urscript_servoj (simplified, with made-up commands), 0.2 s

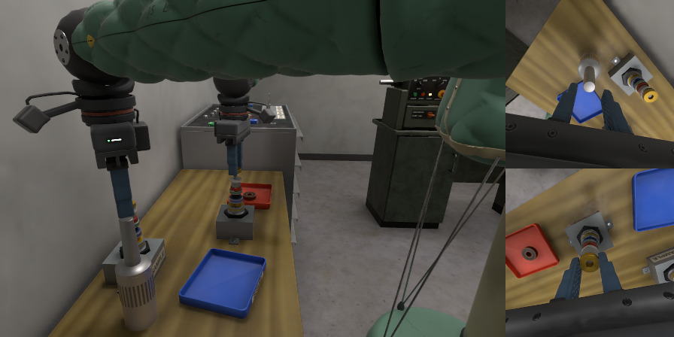R joints 92 -6 -104 83 -87 76 -96, 665 341 172, -1 0 -100, -8 100 0, 26. L joints 79 78 -84 96 87 -86 65, 709 656 220, 0 -1 -100, 73 -68 0, 36. Torso joints 745. Camera 402 959 414, 31 -89 -34, -94 -34 1
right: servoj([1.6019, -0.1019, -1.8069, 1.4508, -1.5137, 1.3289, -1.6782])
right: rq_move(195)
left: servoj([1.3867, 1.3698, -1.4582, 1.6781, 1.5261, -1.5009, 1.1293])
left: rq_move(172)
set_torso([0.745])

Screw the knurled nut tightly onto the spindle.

right: servoj([1.5970, -0.1038, -1.8107, 1.4475, -1.5177, 1.3250, -1.6783])
right: rq_move(253)
